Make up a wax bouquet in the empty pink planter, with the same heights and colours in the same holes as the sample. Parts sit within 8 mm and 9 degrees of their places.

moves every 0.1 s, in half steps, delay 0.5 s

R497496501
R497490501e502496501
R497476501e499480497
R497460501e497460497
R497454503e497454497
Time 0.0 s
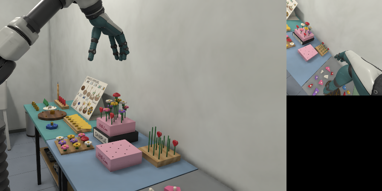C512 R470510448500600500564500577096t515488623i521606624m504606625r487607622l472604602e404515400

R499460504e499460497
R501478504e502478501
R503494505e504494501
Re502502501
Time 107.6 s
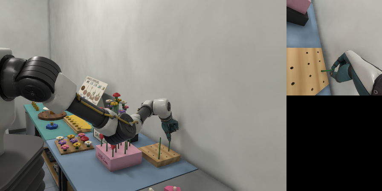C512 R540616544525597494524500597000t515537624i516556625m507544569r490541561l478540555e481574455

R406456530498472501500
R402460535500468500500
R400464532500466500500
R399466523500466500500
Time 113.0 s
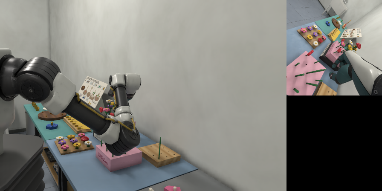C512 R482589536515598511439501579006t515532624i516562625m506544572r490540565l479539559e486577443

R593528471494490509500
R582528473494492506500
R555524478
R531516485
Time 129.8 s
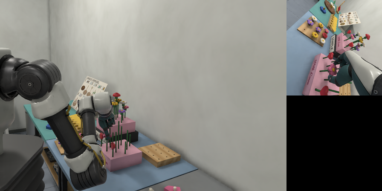C512 R463607518525597507472500596021t515522624i515571625m506545564r490542557l478542552e461600425

hold
Rt501505499i500496499
R497496499t500501500i500499500
Rt500498500i500502500
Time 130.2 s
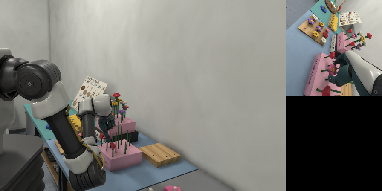C512 R463609518525597507472500596021t515522624i515571625m506545564r490542557l478542552e461601424

R498494501t500496500i500503500
R498482501t500493500i500507500m500500501r500500501l500500501
R496468500t500493500i500507500m500499505r500498503
R486462508500498500500t500496500m500499507r500497504l501497503
R472464520500494500500m500499507r500497504l500499503
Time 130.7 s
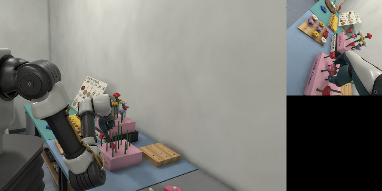C512 R463609518525597507472500596021t515522624i515571625m506545564r490542557l478542552e461601424

R450476538500482500500l500499502
R432490554500470500500m500500503r500500502l500500502
R425500558500464500500r500500502
R425506558500462500500l501500502
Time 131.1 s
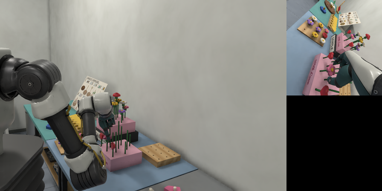C512 R462605518525597507472500596032t515514624i515579626m506544568r490541559l478541553e460600427

R427510557500462500500r500500502
R425512558500460500500r500501501l500500502
R427512557501460502500r500501501
R429512556503462501500r500501501
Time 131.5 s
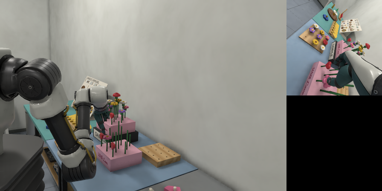C512 R451601528523597511457500590033t515514624i515580625m506543574r490539563l478540556e444601441

R428516554503462501500
R428524554500460500500
R435536550500460500500l501499501
R441546546501462502500
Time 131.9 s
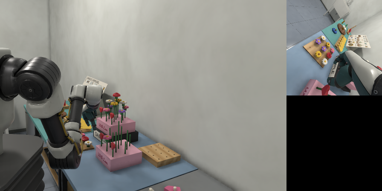C512 R437604539520597516435501576033t515514624i515580625m506543574r490539565l479540558e434598450

R452558537503468501500
R465566527503474501500
R481556512502486499500
R492538503500496500500
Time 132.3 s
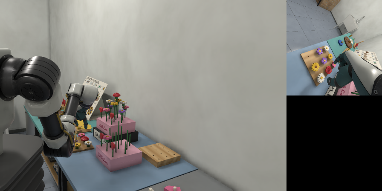C512 R422609552514597521416501554033t515514624i515580625m506543574r490540566l478540559e425592460

R497516499
hold
hold
hold
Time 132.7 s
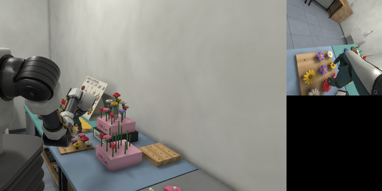C512 R411621561508597524405500532033t515514624i515580625m506543574r490540566l479539560e423586467

R501512497
R501528497t500505500i500495500
R500534496
R498528497t500505500i500495500
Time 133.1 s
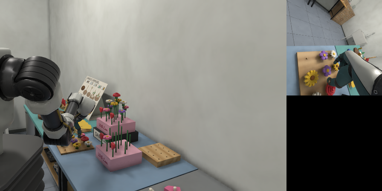C512 R410627562508597524405500530033t515514624i515580625m506543574r490540566l479539560e423586468

R498514497t500504500i500495500
Rt500504500i500495500
Rt500504500i500495500
Rt500501500i500498500
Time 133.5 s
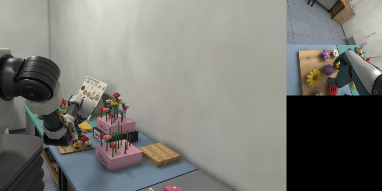C512 R411631561508597524405500530029t515516624i515577626m506543574r490540566l479539560e423586467

R499498498t500505499i500494499m500500499r500500499l500501499
Rt501507498i501492498m500500497r500500497l500500497
Rt501508498i501491498l501500497
Rm500500497r500500497l501500497
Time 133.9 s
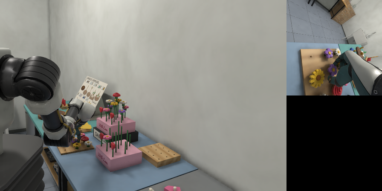C512 R410634561508597524405500530023t515520625i515572626m506543574r490540566l479539560e423587467

R499494498t500508499m500500497r500500497l501500497
R499480498m500500497r500500497
R499462498m500500497r500500497l500500498
R496438498
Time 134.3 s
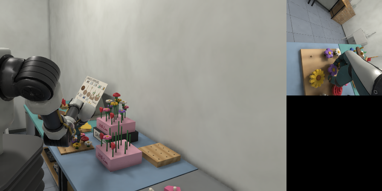C512 R410635561508597524405500530021t515521624i515571625m507543572r490540564l479539557e423587467

R496418498m500500497r500501498l500501499
R497400499
R502392499500502500500
R512394500500512500500m500501499r499501499l500501499
